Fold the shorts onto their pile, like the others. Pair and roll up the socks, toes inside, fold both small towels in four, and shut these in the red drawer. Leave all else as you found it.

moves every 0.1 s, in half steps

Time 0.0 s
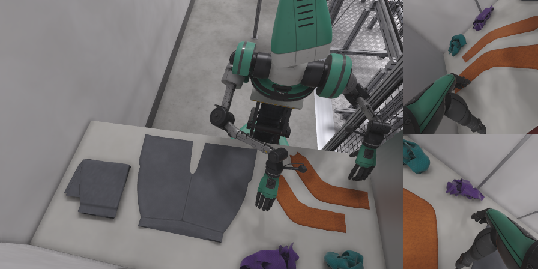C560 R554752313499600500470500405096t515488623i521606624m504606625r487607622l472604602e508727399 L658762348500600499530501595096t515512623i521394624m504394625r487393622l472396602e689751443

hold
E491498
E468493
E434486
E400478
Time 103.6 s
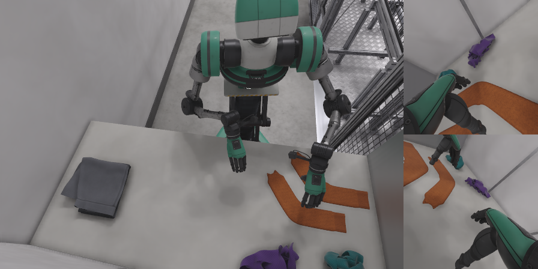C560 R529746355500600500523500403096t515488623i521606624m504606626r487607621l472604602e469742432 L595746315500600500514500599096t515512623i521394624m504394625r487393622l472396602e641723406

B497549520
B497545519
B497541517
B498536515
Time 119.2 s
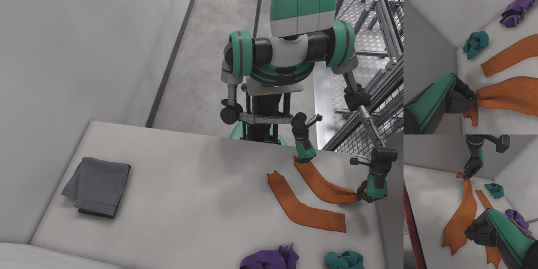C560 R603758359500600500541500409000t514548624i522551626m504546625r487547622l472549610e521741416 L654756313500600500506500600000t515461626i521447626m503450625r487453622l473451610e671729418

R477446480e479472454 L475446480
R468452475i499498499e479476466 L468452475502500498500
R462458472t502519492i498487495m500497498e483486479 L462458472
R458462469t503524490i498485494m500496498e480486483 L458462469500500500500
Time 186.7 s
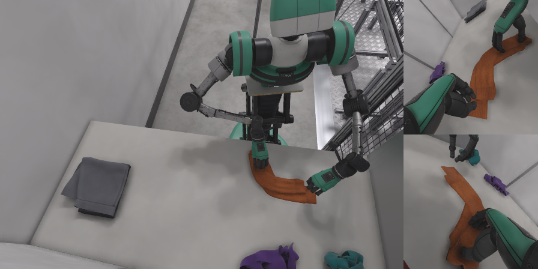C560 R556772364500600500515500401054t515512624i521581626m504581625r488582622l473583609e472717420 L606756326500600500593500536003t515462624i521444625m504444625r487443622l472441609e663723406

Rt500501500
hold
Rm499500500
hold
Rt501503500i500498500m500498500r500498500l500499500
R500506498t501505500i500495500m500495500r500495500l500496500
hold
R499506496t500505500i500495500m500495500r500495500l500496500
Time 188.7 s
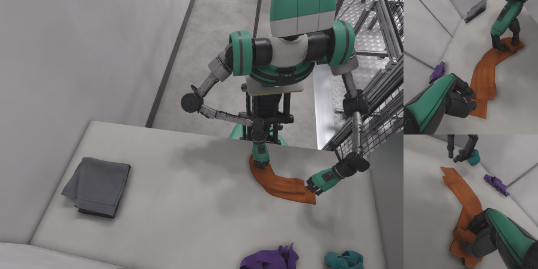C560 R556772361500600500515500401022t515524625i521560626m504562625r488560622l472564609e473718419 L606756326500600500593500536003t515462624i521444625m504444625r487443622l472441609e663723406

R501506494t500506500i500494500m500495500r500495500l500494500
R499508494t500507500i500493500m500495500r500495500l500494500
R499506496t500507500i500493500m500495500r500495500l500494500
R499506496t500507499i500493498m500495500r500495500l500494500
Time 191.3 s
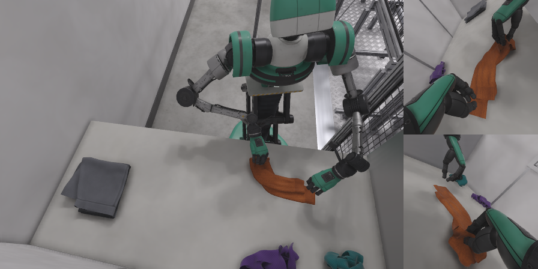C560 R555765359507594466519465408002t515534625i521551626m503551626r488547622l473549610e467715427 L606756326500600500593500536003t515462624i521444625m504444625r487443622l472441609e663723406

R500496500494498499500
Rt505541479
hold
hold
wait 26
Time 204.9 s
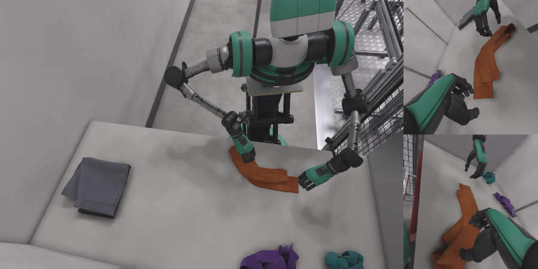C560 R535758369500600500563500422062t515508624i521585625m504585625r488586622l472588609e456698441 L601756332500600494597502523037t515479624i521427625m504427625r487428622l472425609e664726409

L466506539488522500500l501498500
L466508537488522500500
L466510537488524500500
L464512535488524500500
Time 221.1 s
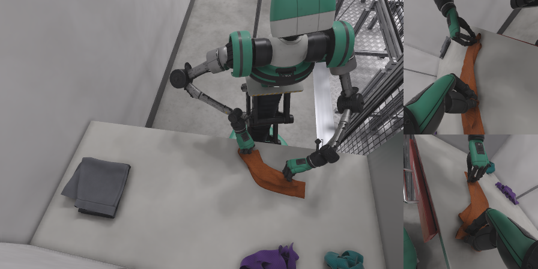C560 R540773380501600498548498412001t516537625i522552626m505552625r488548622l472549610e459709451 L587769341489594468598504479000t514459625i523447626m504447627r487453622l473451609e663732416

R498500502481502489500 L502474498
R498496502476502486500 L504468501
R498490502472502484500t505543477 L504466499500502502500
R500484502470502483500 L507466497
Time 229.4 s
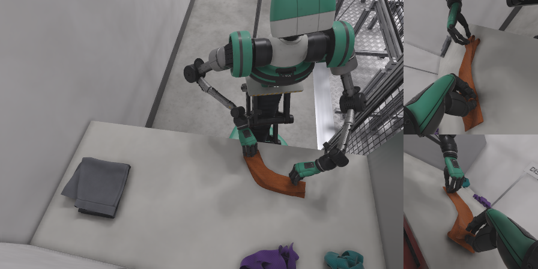C560 R545767373512593464529462412011t515536624i521560626m504564625r486565624l470565611e474723473 L595769337488594468598505479009t515464624i521440626m504440626r486437623l471438610e665730416

R500496500t500474500i499521498m500519499r501519499l502516499 L500496500t501520500i499483499m500485499r501486499
R500494502t500485500i500512500m500508500l501508499 L500494500t500511500i500492499m500492499l501492499
R500492502t500497500i500504500l501505499 L500492500t500503500i500498500
R500492500 L500492500
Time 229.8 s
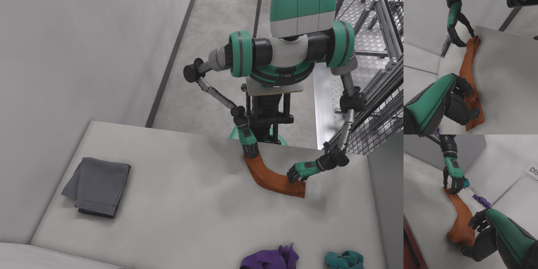C560 R545767373512593464529463412046t515516624i521577625m504577625r487577622l471577610e474723473 L595769337488594468598505479035t515479624i521428625m504429625r487428622l472427609e666730415

R500490498i500499500 L500490500
R500488498l501501500 L500488500
R500486498502500500500 L503484496502498500500
R501484496504500501500 L503482494502494500500
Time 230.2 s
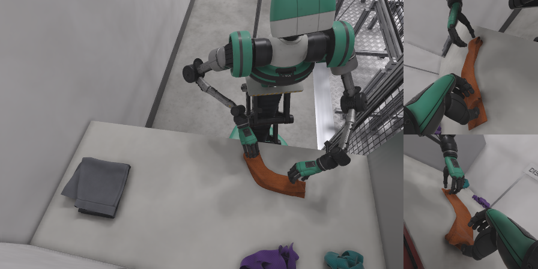C560 R545764373512593465529463412044t515517625i521576625m504577625r487577622l473579609e473722472 L595766336488594468598506480034t515478624i521429625m504429625r487428622l472426609e666729415

R504482490508500501500 L506476489506488501500
R506484487510500504500 L510472485508482499500
R507488481512500504500 L513468482512476500500
R508490477514500504500 L518468478512472502500
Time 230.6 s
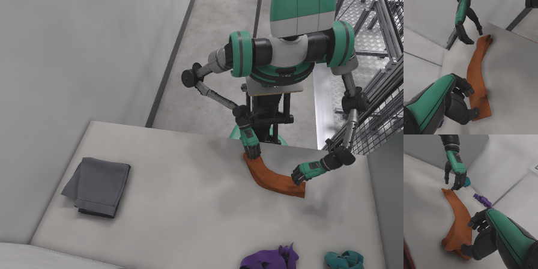C560 R546761370510595472530470409044t515517625i521576625m504577625r487577622l473579609e472724465 L598760333492596473600507494034t515478624i521429625m504429625r487428622l472426609e666728413

R508494473516500504500 L520468477514470502500
R511496469517498505500 L524470477514470500500
R511498469517498507500 L522474477514470500500
R511498469517500507500 L521482479514470500500
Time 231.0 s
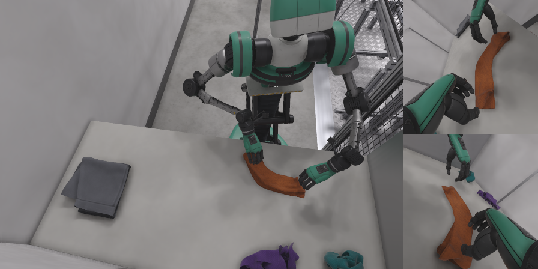C560 R548761364506599484531483407044t515517625i521576625m504577625r487577622l473579609e474728452 L602754329496598482598507516034t515478624i521429625m504429625r487428622l472426609e667726411

R510498475514500504500 L517488484512476502500
R509498481510500504500 L514490490508482501500
R505498491506500501500 L507494495504490501500
R500498498502500500500
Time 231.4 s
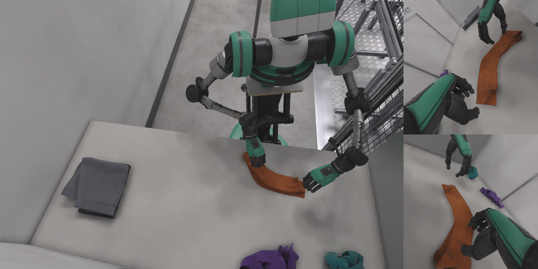C560 R549761361504599490531490406044t515517625i521576625m504577625r487577622l473579609e477731444 L605753327497599487596507527034t515478624i521429625m504429625r487428622l472426609e667725410

hold
hold
R502502498504500501500t500498500i500502500m500502500r500502500l500502500
R507506497508500503500t500492500i500508500m500508500r500508500l500508500
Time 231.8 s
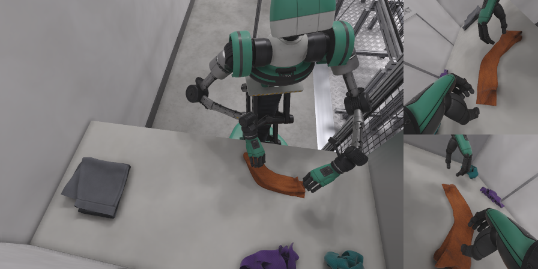C560 R549761361503600492531491405046t515516625i521577625m504578625r487578622l473580609e477731444 L605753327497599487596507528034t515478624i521429625m504429625r487428622l472426609e667725410

R507510495512502504500t500489500i500511500m500510500r500510500
R507514497514502504500
R505516497515500506500i500504500
R502516498513500506500
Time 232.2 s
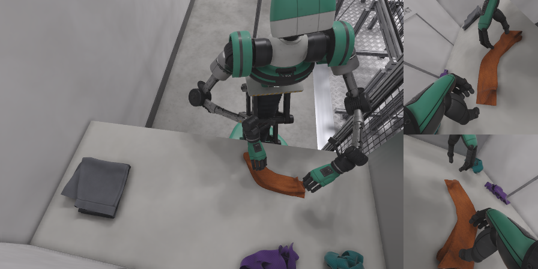C560 R550764360499600502531502405065t515506625i521587625m504587625r487587622l473587609e481734439 L605753327497599487596507528034t515478624i521429625m504429625r487428622l472426609e667725410

R500514498512500504500
R500512500510500502500l500501500
R502510500506500501500
R500506500504500503500
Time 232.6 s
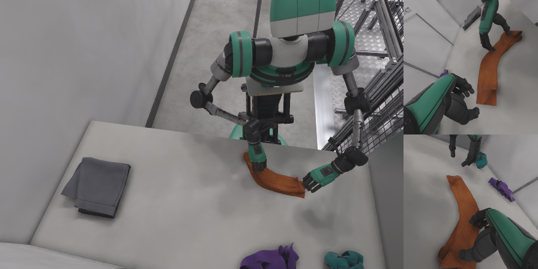C560 R551767360498600508530508405066t515506625i521587625m504587625r487587622l472588609e483735437 L605753327497599487596507528034t515478624i521429625m504429625r487428622l472426609e667725410

R500504500l500502500
hold
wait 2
R500500500
R500504500
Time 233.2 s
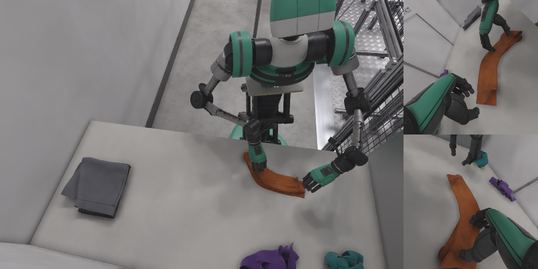C560 R550767360497600508530509405066t515506625i521587625m504587625r487587622l472590609e483735436 L605753327497599487596507528034t515478624i521429625m504429625r487428622l472426609e667725410

R500506500
R500508502
R500508502
R500508500
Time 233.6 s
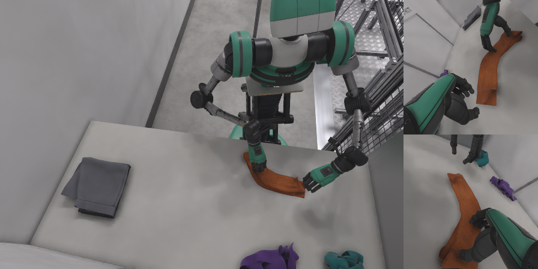C560 R550769361497600508531509405066t515506625i521587625m504587625r487587622l472590609e483735437 L605753327497599487596507528034t515478624i521429625m504429625r487428622l472426609e667725410

R500506500
R500506500
R498508502
R498508502
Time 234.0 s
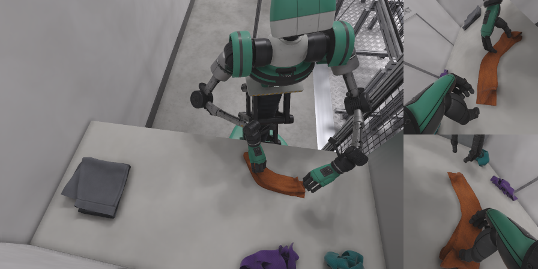C560 R550770361497600508531509405066t515506625i521587625m504587625r487587622l472590609e483735437 L605753327497599487596507528034t515478624i521429625m504429625r487428622l472426609e667725410

R500508500
R500508500
hold
R500504502m500501500
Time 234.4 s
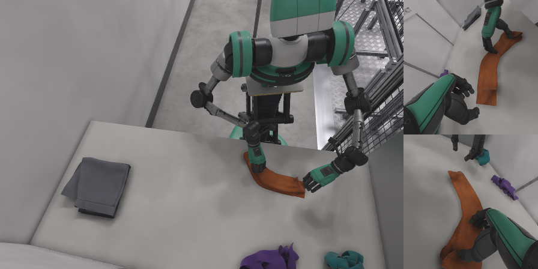C560 R550772361497600508531508405066t515506625i521587625m504587625r487587622l472590609e483735438 L605753327497599487596507528034t515478624i521429625m504429625r487428622l472426609e667725410

hold
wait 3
R500504500
R500506502
R500506502
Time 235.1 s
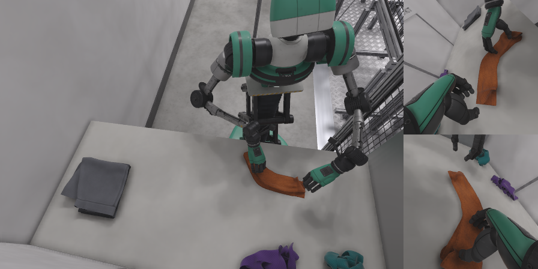C560 R550772361497600507530508405066t515506625i521587625m504587625r487587622l472590609e483735438 L605753327497599487596507528034t515478624i521429625m504429625r487428622l472426609e667725410

Rm500502501
Rt499501500
hold
Rt499501499
Rt500501499
R500508502
R500510502498500498500
R500510502496502497500
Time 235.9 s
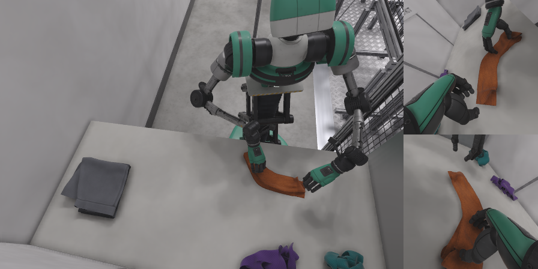C560 R550772361498600506530506405065t515507624i521587625m504587625r487587622l472590609e483735439 L605753327497599487596507528034t515478624i521429625m504429625r487428622l472426609e667725410

R498510502494500497500
R498508502496500499500t501500501
R500508502 L500500498
hold
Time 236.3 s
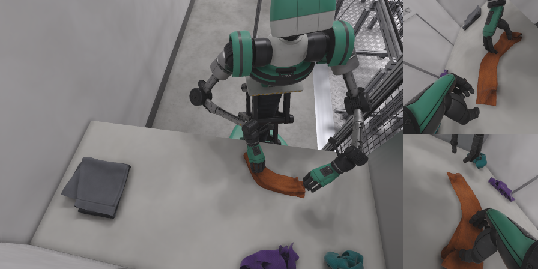C560 R550772361499600502530502405066t515506624i521587625m504587625r487588622l472590609e482735441 L605753327497599487596507528034t515478624i521429625m504429625r487428622l472426609e667725410

Rm500502500
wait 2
Rt500505500i500495500m500496500r500496500l500495500
Rm500495500
Rr500496500l500496500
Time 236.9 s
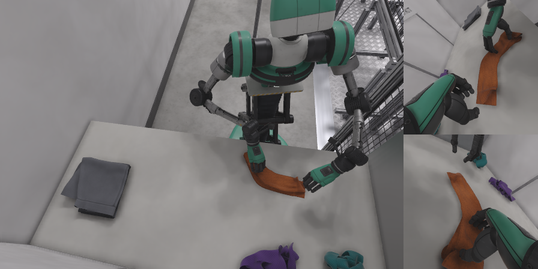C560 R550772361499600503530503405063t514507624i521585625m504586625r487586622l473586609e482735441 L605753327497599487596507528034t515478624i521429625m504429625r487428622l472426609e667725410

R500506500t501505500i500495500m500495500r500495500l500495500
Ri500495500m500495500r500495500l500495500
Rt501505500i500495500m500495500r500495500l500495500
Rt501505500i500495500m500495500r500495500l500495500
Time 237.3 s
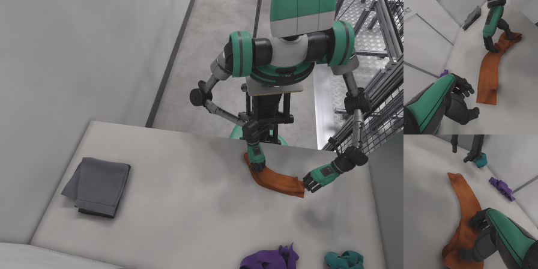C560 R550772361499600503530503405055t515509624i521580625m504579625r487579622l472580609e482735441 L605753327497599487596507528034t515478624i521429625m504429625r487428622l472426609e667725410

Rt500505500i500495500m500496500r500494500l500495500
Rt500506500i500495500m500496500r500494500l500495500
Ri500495500m500496500r500494500l500495500
Rt501506500i500495500m500496500r500494500l500495500
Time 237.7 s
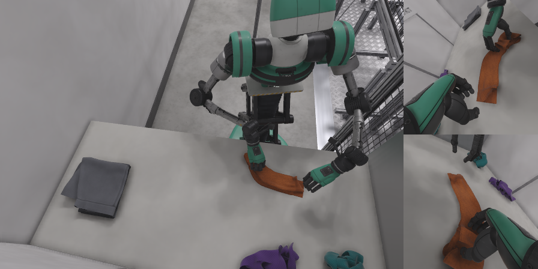C560 R550772361499600503530503405048t514511624i521574626m504574625r487572622l472573609e482735441 L605753327497599487596507528034t515478624i521429625m504429625r487428622l472426609e667725410

Rt501506500i500494500m500496501r500494500l500495500
Rt501506500i500494500m500496501r500494500l500495500
Rt501506500i500494500m500496500r500494499l500495500
Rt500507500i500494500m500495500r500494499l500495500
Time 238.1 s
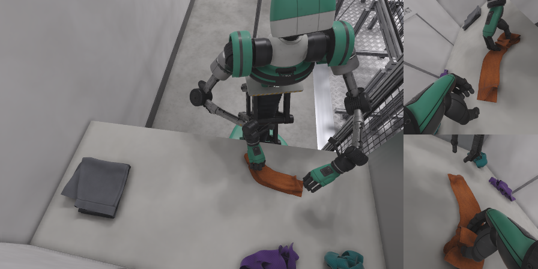C560 R550772361499600503530503405039t515514624i521568626m504569625r487564622l472567609e482735441 L605753327497599487596507528034t515478624i521429625m504429625r487428622l472426609e667725410

Ri500494500m500495500r500494500l500495500
Rt500507500i500494500m500495500l500495500
Rt501507500i500493500m500495500r500495500l500495500
Rt501508500i500493499m500495500r500494500l500495500
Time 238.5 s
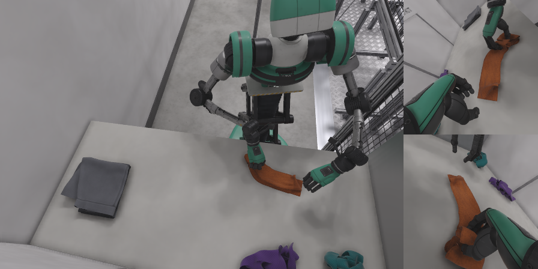C560 R550772361499600503530503405029t514518625i521561626m504562625r487558622l472561609e482735441 L605753327497599487596507528034t515478624i521429625m504429625r487428622l472426609e667725410

Rt501508500i500493499m500495500r500494500l500495500
Rt500509499i500493499m500495500r500494500l500494500
R498506500t500504500i500495500m500495500r500494500l501494500
Ri500495500m500495500r500494499l501494500
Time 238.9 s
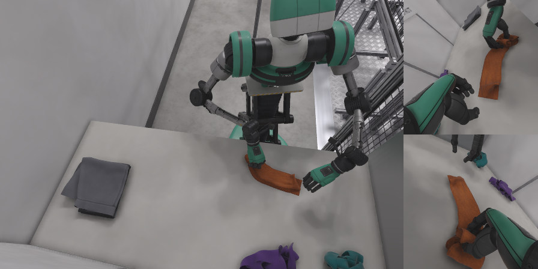C560 R550772361499600503530503405017t515522625i521554625m504556625r487551622l472554609e482735441 L605753327497599487596507528034t515478624i521429625m504429625r487428622l472426609e667725410

Ri500495500m500495500l501495500
R500506500i500494499m500495500
Rm500495500
Rm500495500
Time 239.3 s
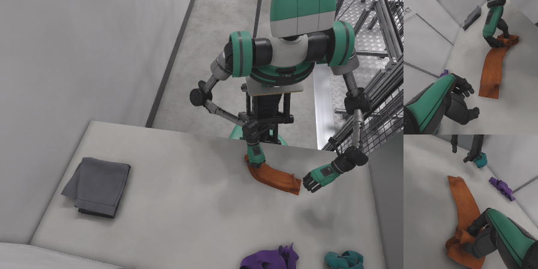C560 R550772361499600503530503405013t515522625i521549625m504550626r487547621l473549609e482735441 L605753327497599487596507528034t515478624i521429625m504429625r487428622l472426609e667725410

Rt501522496i499493497m500497498
Rt503536488i498485493m501493495
Rt505546480i497480489m501490493
Rm501489494
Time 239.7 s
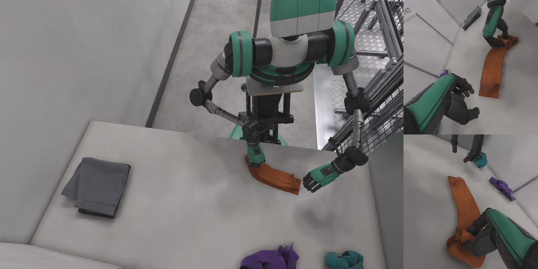C560 R550772361499600503530503405005t515528624i521548625m505549625r487547621l473549609e482735441 L605753327497599487596507528034t515478624i521429625m504429625r487428622l472426609e667725410

hold
Rt505541481
Rt505542480m503488494
hold
